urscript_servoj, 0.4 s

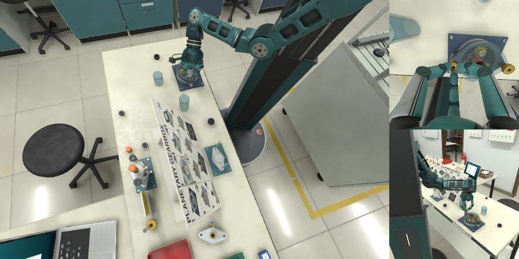R joints 104 21 71 39 -105 76, 47 -400 96, 0 -1 -100, -99 -11 0, 14, tips 0 -15 153, 13 8 152, -14 8 153. Torso joints 842. Base. Camera 595 -276 787, -37 -4 -93, -26 96 6
servoj([1.8195, 0.3677, 1.2470, 0.6744, -1.8263, 1.3181])
rq_move(230)
set_thumb([0.000, -0.015, 0.153])
set_index([0.013, 0.008, 0.152])
set_middle([-0.014, 0.008, 0.153])
set_torso([0.842])
set_base([0.000, 0.000, 0.0000])

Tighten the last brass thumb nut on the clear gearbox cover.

servoj([1.8256, 0.3342, 1.2609, 0.6952, -1.6899, 1.4702])
rq_move(231)
set_thumb([0.000, -0.015, 0.152])
set_index([0.013, 0.007, 0.152])
set_middle([-0.014, 0.008, 0.152])
